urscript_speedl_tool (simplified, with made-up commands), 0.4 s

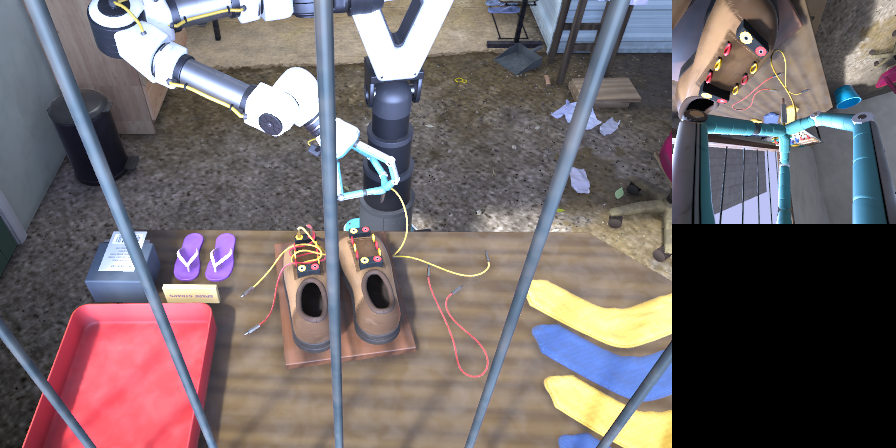R 100 841 878, 66 71 -26, 70 -46 54, 0, tips 0 -3 166, 6 4 168, -5 4 165. Base. Camera 1835, -1 72 69, 100 2 0

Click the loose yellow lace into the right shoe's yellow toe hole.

speedl(in_tool([0.065, -0.119, 0.002, 0.00, 0.00, 0.00]), a=5)
rq_move(220)
set_thumb([0.000, 0.000, 0.000])
set_index([0.000, 0.000, 0.000])
set_middle([0.000, 0.000, 0.000])
set_base([0.000, 0.000, 0.000])
